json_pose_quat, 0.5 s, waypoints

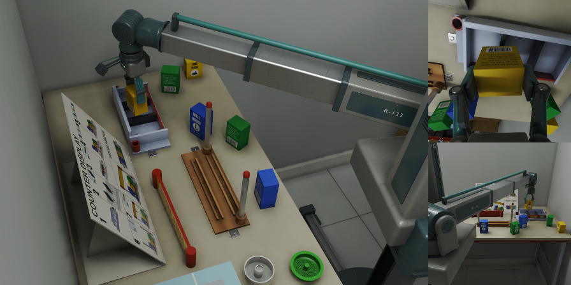R 454 785 1000, -1 -1 -100, 92 40 -1, 57. Base. Camera -703 764 1963, 69 -13 -71, -15 -99 4
{"arm": {"position": [0.454, 0.785, 1.000], "rotation": [0.001, -0.549, -0.836, 0.005], "gripper": 0.057}, "base": [0.000, 0.000, 0.000]}

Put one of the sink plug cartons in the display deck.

{"arm": {"position": [0.497, 0.793, 0.973], "rotation": [0.001, -0.632, -0.775, 0.003], "gripper": 0.055}, "base": [0.001, 0.000, 0.000]}
